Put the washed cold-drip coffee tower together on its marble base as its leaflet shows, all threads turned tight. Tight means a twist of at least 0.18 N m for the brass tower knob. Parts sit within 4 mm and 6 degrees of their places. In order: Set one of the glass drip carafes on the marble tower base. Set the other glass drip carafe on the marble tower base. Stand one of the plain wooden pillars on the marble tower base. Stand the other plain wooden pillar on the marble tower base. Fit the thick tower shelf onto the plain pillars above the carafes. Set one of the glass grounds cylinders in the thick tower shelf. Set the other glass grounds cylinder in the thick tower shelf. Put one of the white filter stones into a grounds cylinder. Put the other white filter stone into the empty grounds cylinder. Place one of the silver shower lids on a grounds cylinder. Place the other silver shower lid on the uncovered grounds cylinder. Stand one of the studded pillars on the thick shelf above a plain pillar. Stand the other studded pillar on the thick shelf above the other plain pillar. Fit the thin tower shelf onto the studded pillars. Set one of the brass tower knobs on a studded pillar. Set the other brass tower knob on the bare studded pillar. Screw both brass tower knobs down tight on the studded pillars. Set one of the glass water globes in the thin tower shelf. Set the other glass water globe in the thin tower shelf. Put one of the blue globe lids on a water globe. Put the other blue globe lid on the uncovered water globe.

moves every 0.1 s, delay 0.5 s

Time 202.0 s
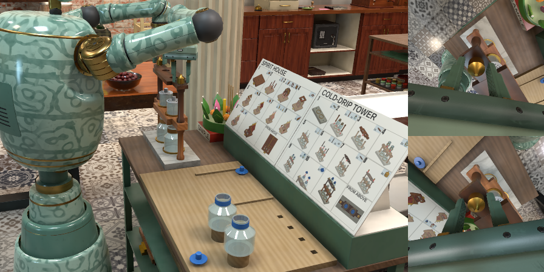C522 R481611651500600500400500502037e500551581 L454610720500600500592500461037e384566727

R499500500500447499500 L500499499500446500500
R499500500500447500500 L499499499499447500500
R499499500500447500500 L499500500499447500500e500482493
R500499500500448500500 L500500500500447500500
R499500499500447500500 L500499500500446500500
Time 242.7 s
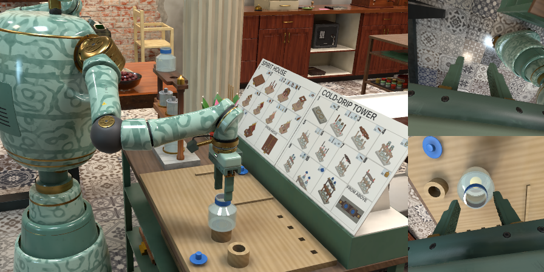C522 R513656524500600500466500594057e443609514 L360613748500600500539500408041e293575729

hold
R500499500500500499478
hold
hold
hold
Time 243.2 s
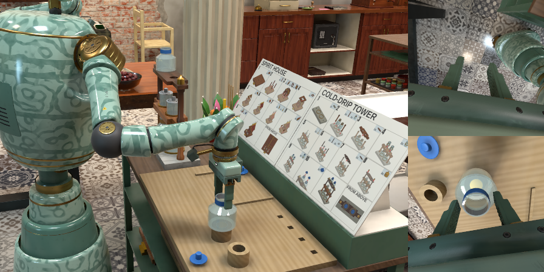C522 R513661524500600500466500594057e442611515 L360613748500600500539500408041e293575729

R500498500
R499490500
R499479501e503488495
R501469503e506482493
R503464508e509476492
R508473525500500501500e518479497
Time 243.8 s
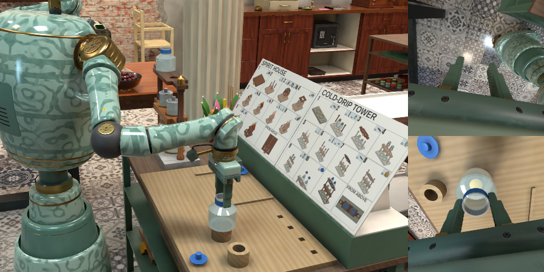C522 R513660524500600500466500594041e442612515 L360613748500600500539500408041e293575729

R514486543e527484503
R515496552e531487507
R511499554e530488509
R508499554e531489512
R506499555e532487514
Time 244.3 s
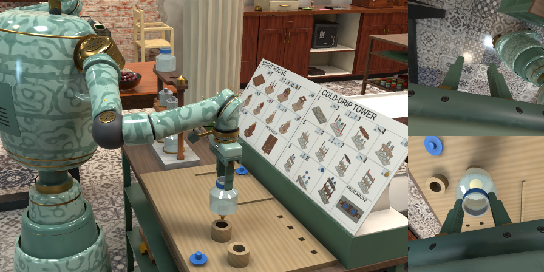C522 R515646529500600500466500594041e446602512 L360613748500600500539500408041e293575729

R504499556e533484516
R501498556e533483519
R499493555501500500500e533481522
R497485552e532474523
R494478551e530472525
